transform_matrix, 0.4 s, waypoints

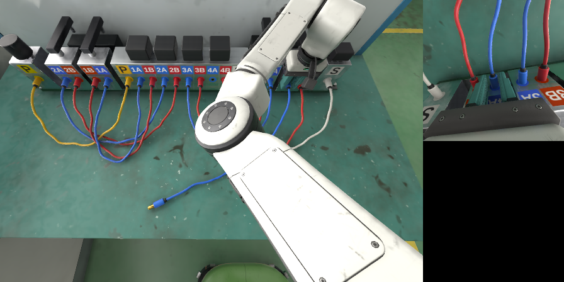R 899 -60 81, 14 0 -99, 1 100 0, 27. Base. Head 0 67. Camera 500 195 541, 39 0 -92, 0 -100 0
matrix: -0.990 0.009 0.140 0.899 0.009 1.000 0.001 -0.060 -0.140 0.002 -0.990 0.081; gripper: 0.027
base: 0.000 0.000 0.000
head: -0.001 1.171

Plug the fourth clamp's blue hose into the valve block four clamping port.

matrix: -0.989 -0.066 0.130 0.879 -0.065 0.998 0.011 -0.045 -0.130 0.003 -0.991 0.110; gripper: 0.030
